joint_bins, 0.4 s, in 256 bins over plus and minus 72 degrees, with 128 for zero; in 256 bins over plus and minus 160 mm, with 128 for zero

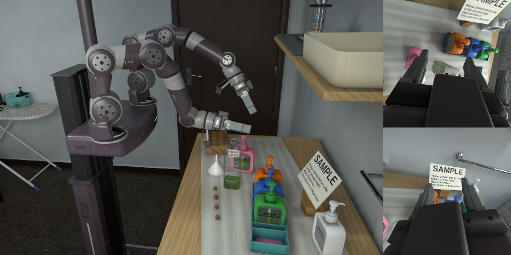R joints -27 3 73 84 36 -65 -38, 544 -74 309, 98 -9 -15, -2 -90 44, 56. L joints -8 -5 70 54 21 32 -4, 564 72 332, 48 -27 -83, -3 -96 29, 72. Torso joints 848. Base. Camera 518 -1069 742, -16 90 -40, 99 17 -3

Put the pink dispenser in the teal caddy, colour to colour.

98 154 127 109 158 105 113 151 137 135 120 129 101 140 135 196 128 128 128 128
